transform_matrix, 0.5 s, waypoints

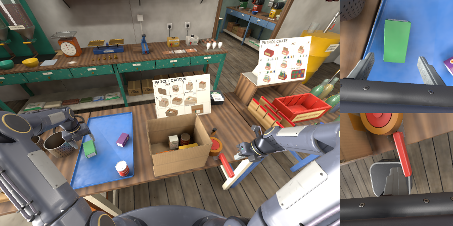R 372 -326 973, 17 26 -95, 0 -96 -26, 0. L 485 482 922, -1 -2 -100, 53 -85 1, 79. Base. Head 0 45. Camera 53 0 1594, 71 0 -71, 0 -100 0
right matrix: 0.986 0.003 0.168 0.372 -0.042 -0.965 0.259 -0.326 0.163 -0.262 -0.951 0.973; gripper: 0.000
left matrix: 0.847 0.531 -0.007 0.485 0.531 -0.847 -0.018 0.482 -0.016 0.012 -1.000 0.922; gripper: 0.079
base: 0.000 0.000 0.000
head: 0.000 0.785

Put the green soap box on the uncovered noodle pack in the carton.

right matrix: 0.986 0.002 0.169 0.372 -0.042 -0.965 0.259 -0.325 0.164 -0.262 -0.951 0.973
left matrix: 0.852 0.524 -0.003 0.493 0.524 -0.852 -0.012 0.487 -0.008 0.008 -1.000 0.856
